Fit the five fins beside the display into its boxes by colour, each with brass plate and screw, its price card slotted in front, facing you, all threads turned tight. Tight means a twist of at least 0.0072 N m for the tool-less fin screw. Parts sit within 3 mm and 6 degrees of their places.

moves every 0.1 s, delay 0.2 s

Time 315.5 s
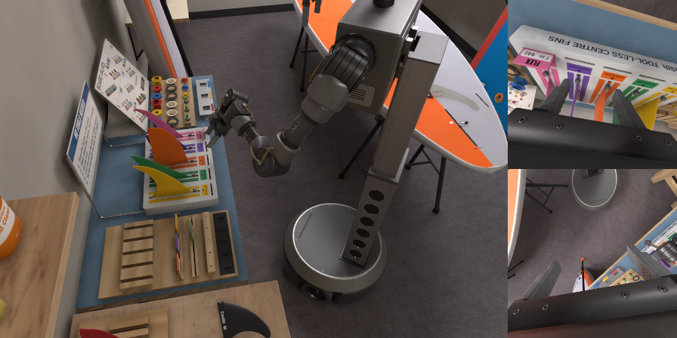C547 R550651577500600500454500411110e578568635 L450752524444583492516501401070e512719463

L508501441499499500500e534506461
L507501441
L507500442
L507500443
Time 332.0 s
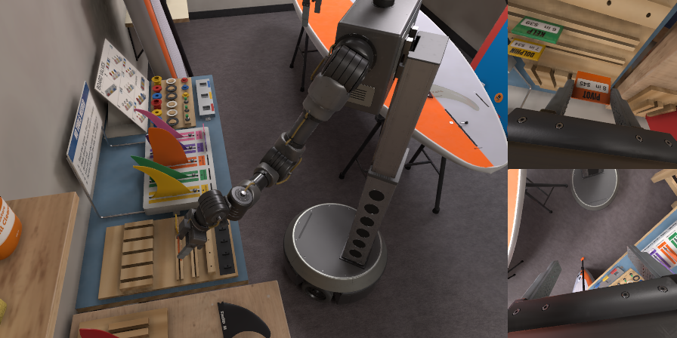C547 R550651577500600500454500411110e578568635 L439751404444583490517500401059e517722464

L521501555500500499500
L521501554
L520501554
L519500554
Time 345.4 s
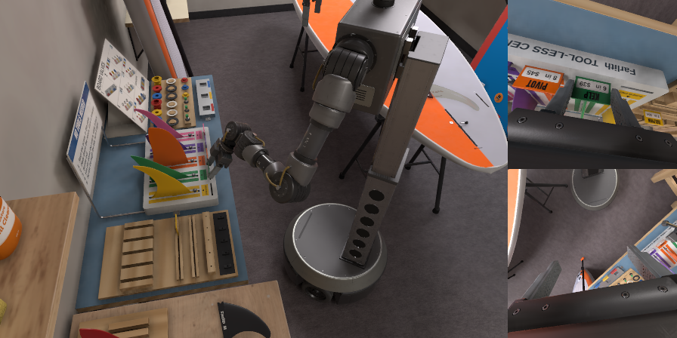C547 R550651577500600500454500411110e578568635 L452763495445583491517500401059e525718435

L500500500500500500507
hold
hold
hold
hold
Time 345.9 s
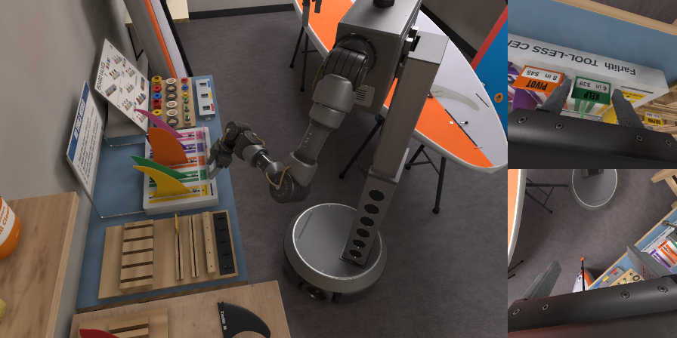C547 R550651577500600500454500411110e578568635 L452763495445583491517500401066e525718435

hold
hold
hold
L504490501
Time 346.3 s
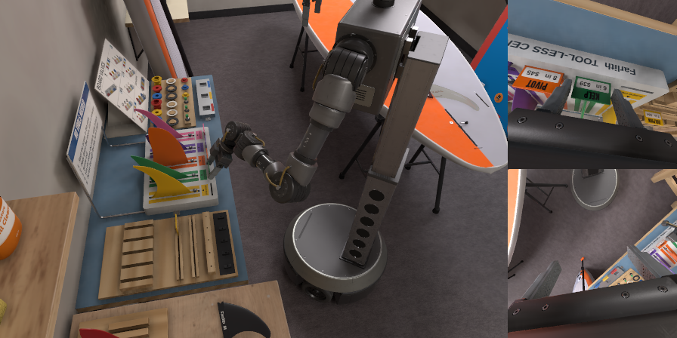C547 R550651577500600500454500411110e578568635 L452763495445583491517500401066e525718435

L508480501500500500504
L511473498e514508505
L511473493e519509505
L509481476
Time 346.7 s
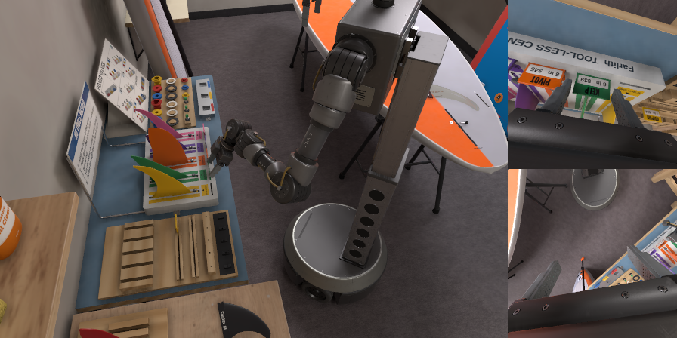C547 R550651577500600500454500411110e578568635 L454760495445583491517500401066e526719435

L506493460
L503500448
L501501444
L498500442
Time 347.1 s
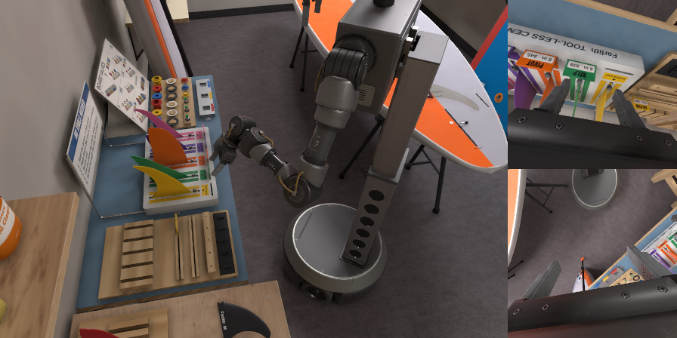C547 R550651577500600500454500411110e578568635 L457752487445583491516500401070e538722434

L494501443499499501500
L485504446
L475506449
L465509455
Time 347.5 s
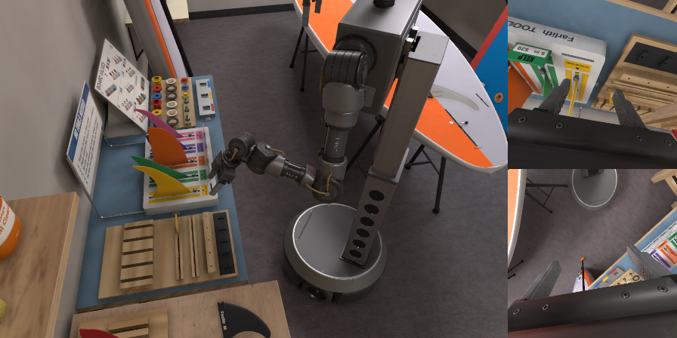C547 R550651577500600500454500411110e578568635 L457753464445583491516501401070e559731451

L459509459
L458508465
L462506470
L472503480
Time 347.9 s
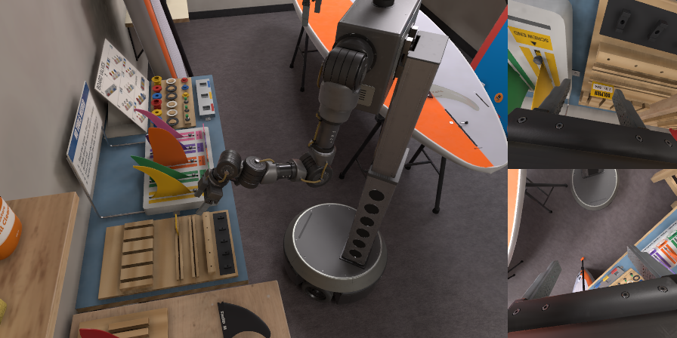C547 R550651578500600500454500411110e578568635 L445756446445583491517500401070e547732465

L482501489
L490500495
hold
hold
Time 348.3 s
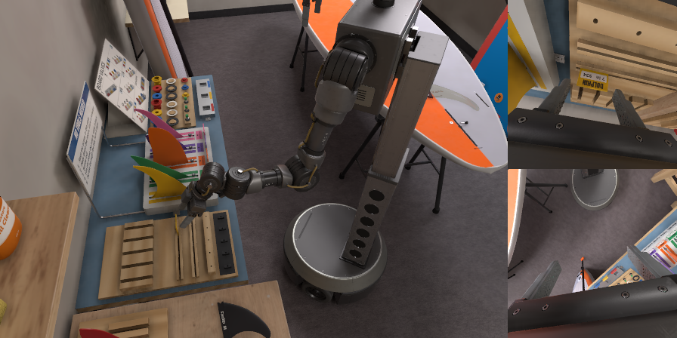C547 R550651577500600500454500411110e578568635 L433759437445583490517500401070e537729459

hold
hold
L500499501
hold
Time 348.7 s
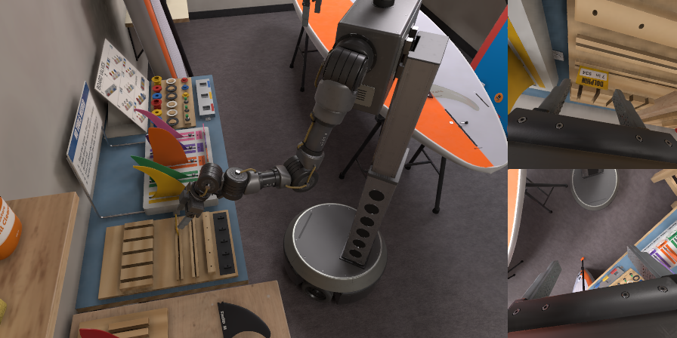C547 R550651577500600500454500411110e578568635 L432759436445583490517500401070e536729458

hold
L496509499
L492518498
L491522498
